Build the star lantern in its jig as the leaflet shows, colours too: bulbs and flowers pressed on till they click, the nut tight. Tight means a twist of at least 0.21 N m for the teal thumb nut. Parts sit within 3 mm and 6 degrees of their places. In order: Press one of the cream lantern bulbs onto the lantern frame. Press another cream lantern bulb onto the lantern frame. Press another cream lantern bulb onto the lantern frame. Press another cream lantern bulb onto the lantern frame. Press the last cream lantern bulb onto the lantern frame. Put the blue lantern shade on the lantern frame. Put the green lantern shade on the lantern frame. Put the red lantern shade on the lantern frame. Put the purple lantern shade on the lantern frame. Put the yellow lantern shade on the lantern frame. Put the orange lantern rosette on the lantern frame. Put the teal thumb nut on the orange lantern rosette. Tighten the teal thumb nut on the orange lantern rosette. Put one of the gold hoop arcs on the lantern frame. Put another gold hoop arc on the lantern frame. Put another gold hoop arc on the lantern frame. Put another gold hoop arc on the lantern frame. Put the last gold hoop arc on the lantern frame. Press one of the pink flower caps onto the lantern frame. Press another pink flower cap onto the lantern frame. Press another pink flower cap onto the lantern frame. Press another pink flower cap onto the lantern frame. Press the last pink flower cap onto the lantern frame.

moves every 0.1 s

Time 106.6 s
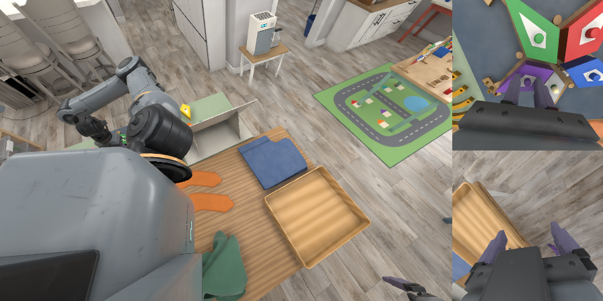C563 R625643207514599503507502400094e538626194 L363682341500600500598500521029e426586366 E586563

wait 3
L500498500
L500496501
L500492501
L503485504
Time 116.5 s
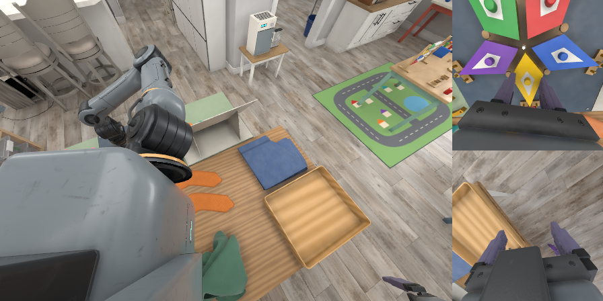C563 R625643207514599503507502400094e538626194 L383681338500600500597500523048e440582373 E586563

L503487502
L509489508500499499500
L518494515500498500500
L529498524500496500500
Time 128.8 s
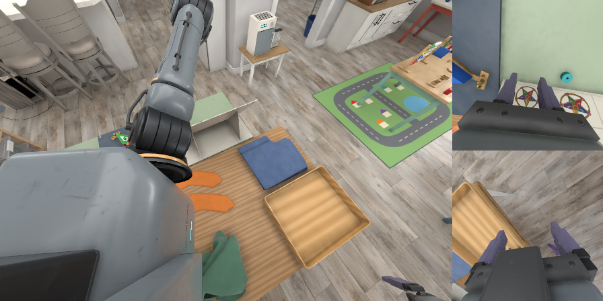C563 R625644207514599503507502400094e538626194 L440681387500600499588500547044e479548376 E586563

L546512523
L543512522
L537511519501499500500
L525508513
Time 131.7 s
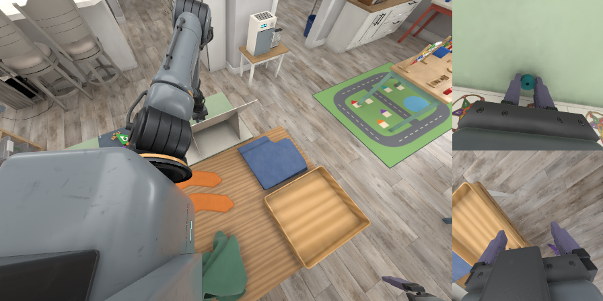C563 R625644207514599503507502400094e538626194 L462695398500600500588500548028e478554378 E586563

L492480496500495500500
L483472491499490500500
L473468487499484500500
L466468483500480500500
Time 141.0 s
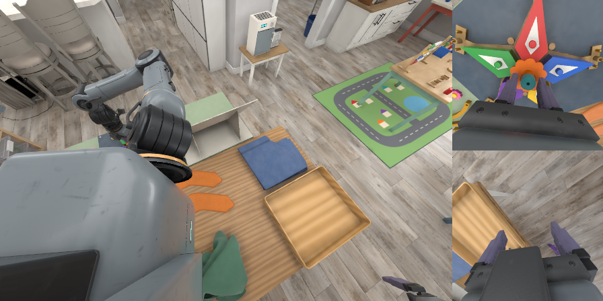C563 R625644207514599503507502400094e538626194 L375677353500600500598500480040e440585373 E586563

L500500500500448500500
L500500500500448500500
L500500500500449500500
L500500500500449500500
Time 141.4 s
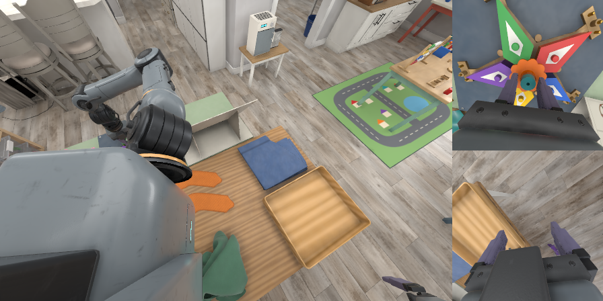C563 R625644207514599503507502400094e538626194 L375677353500600500577500563040e440584373 E586563

L500500500500449500500
L500500500500449500500
L500500500500448500500
L500500500500449500500
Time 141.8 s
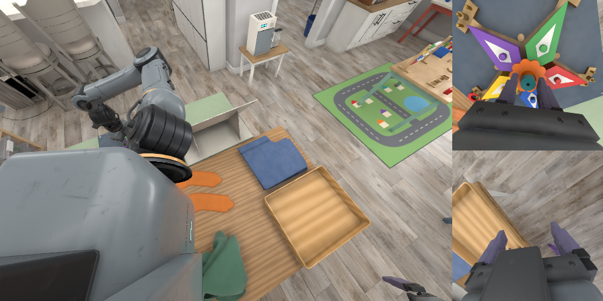C563 R625644207514599503507502400094e538626194 L375677353500600500520500598040e440583373 E586563

L500500500500449500500
L500500500500448500500
L500500500500449500500
L500500500500449500500
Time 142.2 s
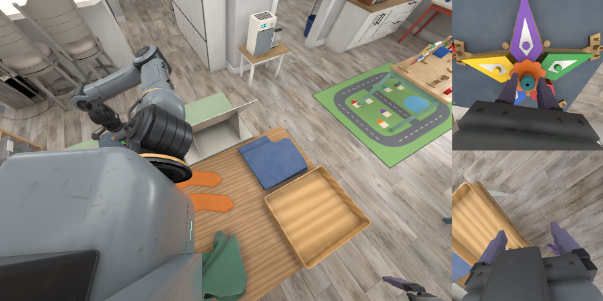C563 R625644207514599503507502400094e538626194 L375677353500600500437500578040e439582373 E586563

L500500500500448500500
L500500500500448500500
L500500500500449500500
L500500500500450500500
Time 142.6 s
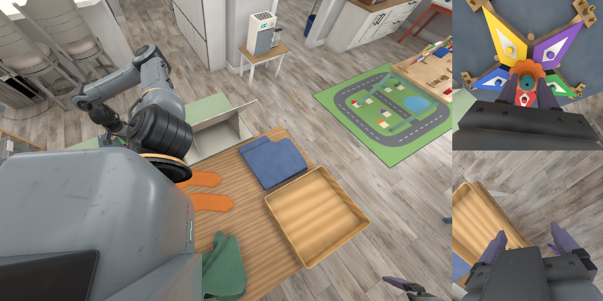C563 R625644207514599503507502400094e538626194 L375677353500600500401500511040e439581373 E586563

L500500500500466500500
L500500500500487500500
hold
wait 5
L501500500500500500460
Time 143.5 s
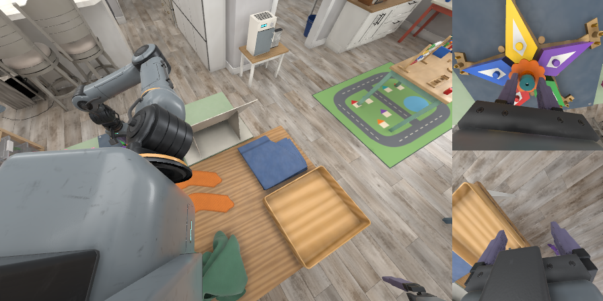C563 R625644207514599503507502400094e538626194 L375677353500600500400500491040e439581373 E586563

hold
L500500501
hold
hold
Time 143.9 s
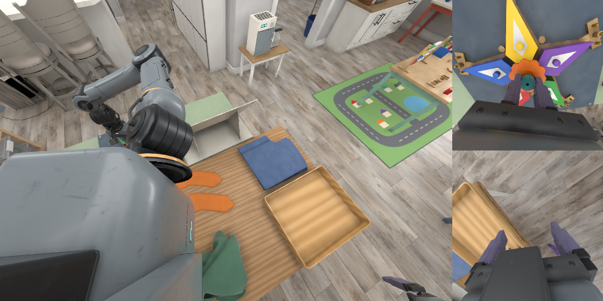C563 R625644207514599503507502400094e538626194 L375677353500600500400500490028e439581373 E586563

hold
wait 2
L500500500500508500500
L500500500500528500500
L500500500500544500500
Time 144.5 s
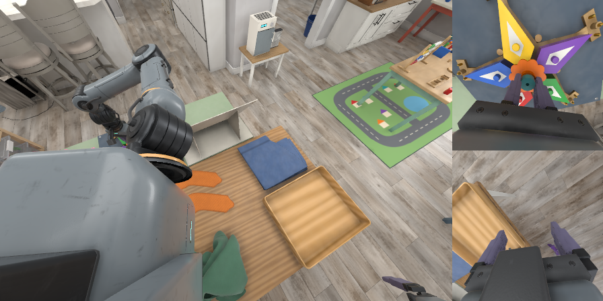C563 R625644207514599503507502400094e538626194 L375677353500600500400500510028e439581373 E586563

L500500500500550500500
L500500500500551500500
L500500500500551500500
L500500500500551500500
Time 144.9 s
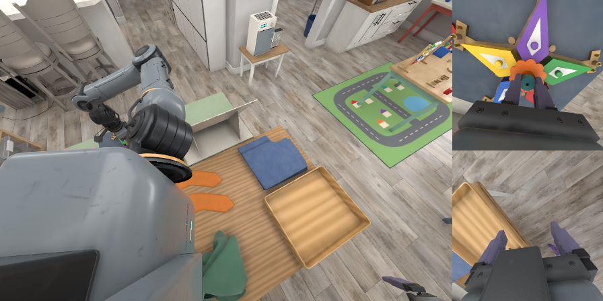C563 R625644207514599503507502400094e538626194 L375677353500600500428500569028e439582373 E586563

L500500500500551500500e502504500
L500500500500551500500
L500500500500551500500
L500500500500551500500
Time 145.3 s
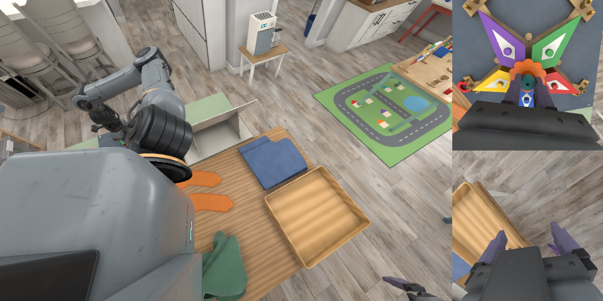C563 R625643207514599503507502400094e538626194 L375677353500600500497500600028e440583373 E586563

L500500500500552500500
L500500500500552500500
L500500499500551500500
L500500499500551500500
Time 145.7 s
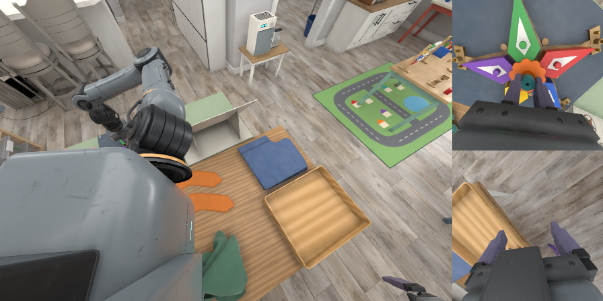C563 R625643207514599503507502400094e538626194 L375677353500600500575500566028e440583373 E586563

L500500499500551500500
L500500499500551500500
L500500499500551500500
L500500500500551500500
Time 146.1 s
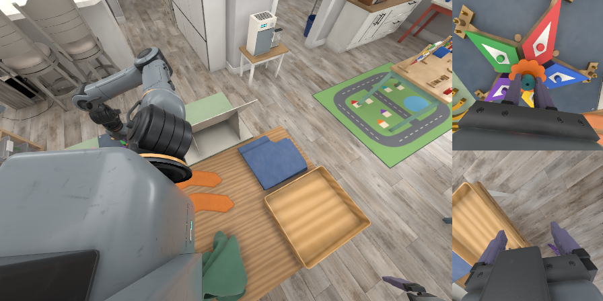C563 R625643207514599503507502400094e538626194 L375677353500600500600500494028e440584373 E586563

L500500500500551500500
L500500500500551500500
L500500500500551500500
L499500500500551500500e500505499
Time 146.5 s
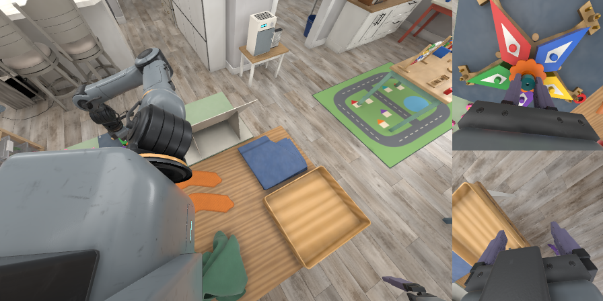C563 R625643207514599503507502400094e538626194 L375677353500600500567500426028e440584373 E586563

L499500500500552500500
L499500500500552500500
L500500500500551500500
L500500500500551500500
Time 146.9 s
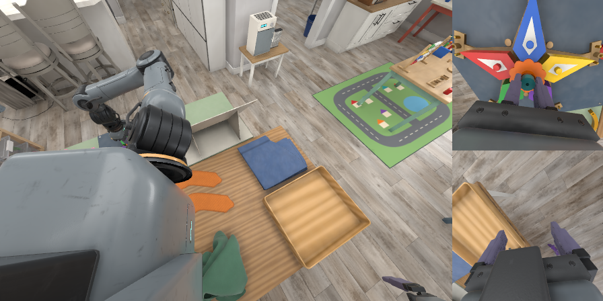C563 R625644207514599503507502400094e538626194 L375678353500600500496500400028e441585373 E586563

L499500500500551500500
L499500500500551500500
L499500500500551500500
L500500500500544500500
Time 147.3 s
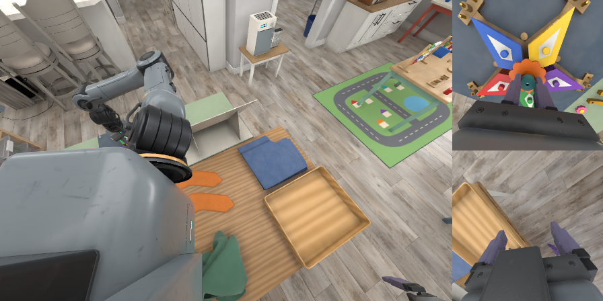C563 R625644207514599503507502400094e538626194 L375678353500600500434500425028e441586373 E586563

L500500500500524500500
hold
hold
L500500500500500500512
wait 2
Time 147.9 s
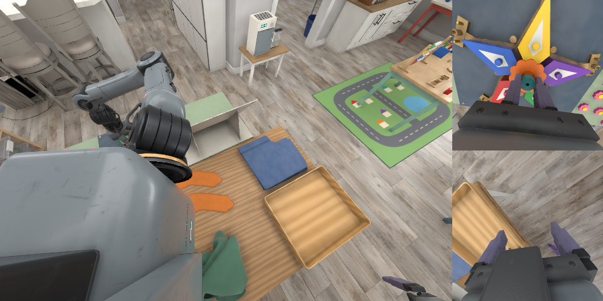C563 R625644207514599503507502400094e538626194 L375678353500600500414500449028e441586373 E586563

hold
hold
hold
L500500500500498500500
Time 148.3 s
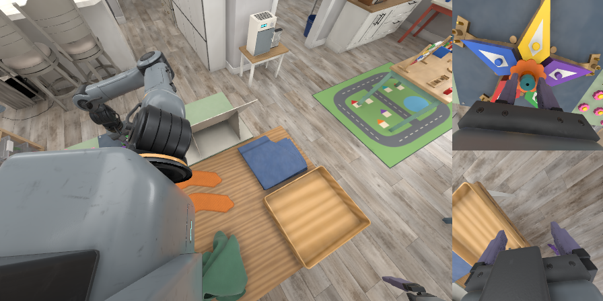C563 R625644207514599503507502400094e538626194 L375678353500600500414500448040e441586373 E586563

L500500500500482500500
L500500501500462500500
L499500501500452500500
L499500500500449500500
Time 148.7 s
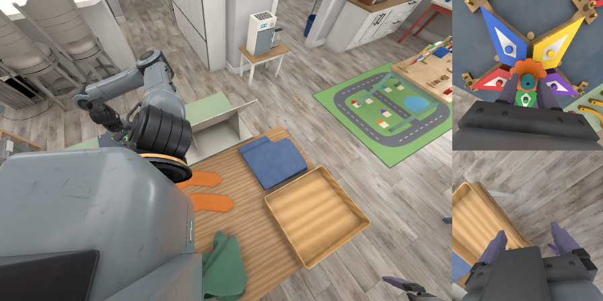C563 R625644207514599503507502400094e538626194 L375678353500600500447500415040e441585373 E586563

L500500499500448500500
L501500500500448500500e501502500
L501500500500449500500
L500500500500449500500
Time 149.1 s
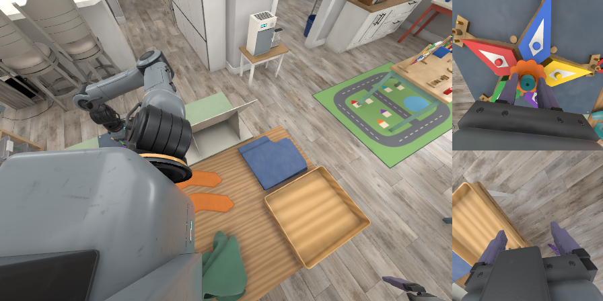C563 R625643207514599503507502400094e538626194 L375678353500600500532500405040e441585373 E586563

L499499500500449500500
L500500500501448500500
L500500500501448500500
L500500500500449500500
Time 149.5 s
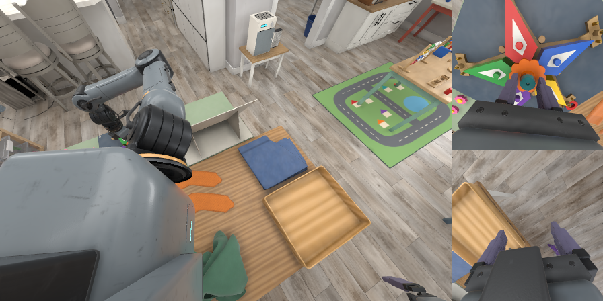C563 R625643207514599503507502400094e538626194 L375677353500600500590500456040e440585373 E586563

L500500500500449500500
L500500500500449500500
L500500500500448500500
L500499500500448500500
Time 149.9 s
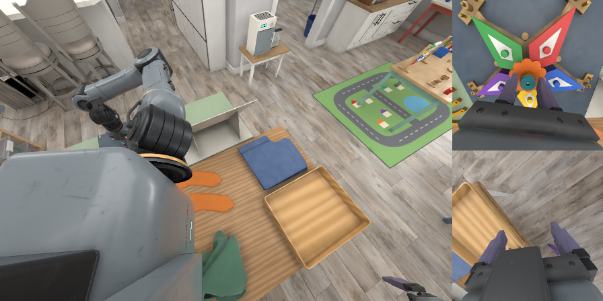C563 R625643207514599503507502400094e538626194 L375677353500600500597500523040e440584373 E586563

L500500500500449500500
L500500500500449500500
L500500500500449500500
L500500500500449500500
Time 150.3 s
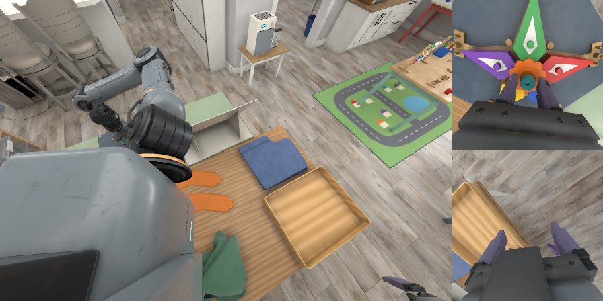C563 R625643207514599503507502400094e538626194 L375677353500600500545500589040e440583373 E586563

L500499500500448500500
L500500500500448500500
L500500500500449500500
L500500500500449500500
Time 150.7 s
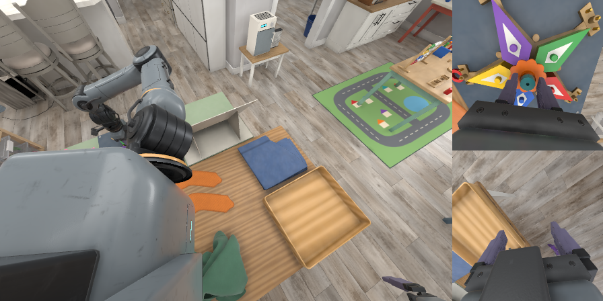C563 R625643207514599503507502400094e538626194 L375677353500600500478500598040e439582373 E586563

L500500500500449500500
L500500500500449500500
L500499500500449500500
L500499500500448500500
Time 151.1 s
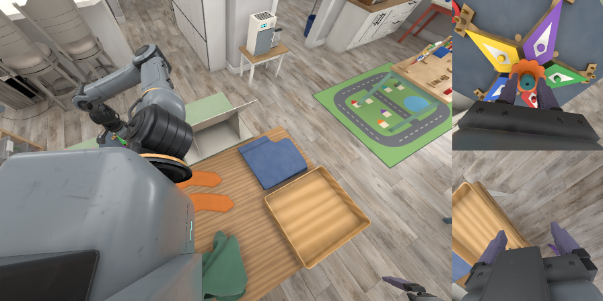C563 R625643207514599503507502400094e538626194 L375677353500600500411500545040e439581373 E586563

L500500500500448500500
L500500500500450500500
L500500500500466499500
hold
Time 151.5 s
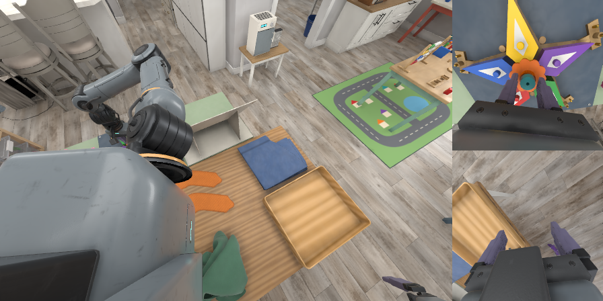C563 R625643207514599503507502400094e538626194 L375677353500600500401500487040e439581373 E586563

L500500500500498500500
hold
L500500500500500500460
hold
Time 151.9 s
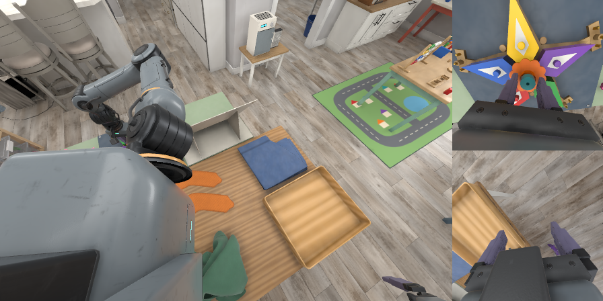C563 R625643207514599503507502400094e538626194 L375677353500600500401500487040e439581373 E586563

hold
hold
hold
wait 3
L500500500500502500500
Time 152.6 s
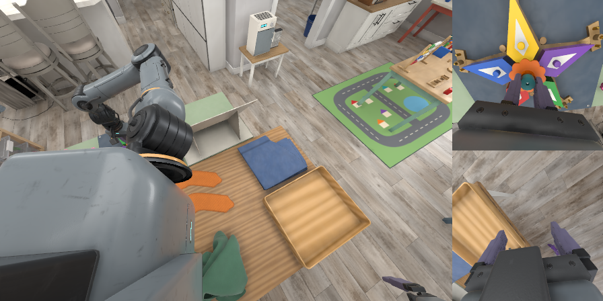C563 R625643207514599503507502400094e538626194 L375677353500600500401500487028e439581373 E586563

L500500500500518500500
L500500500500538500500e502504500
L500500500500549500500
L500500500500551500500
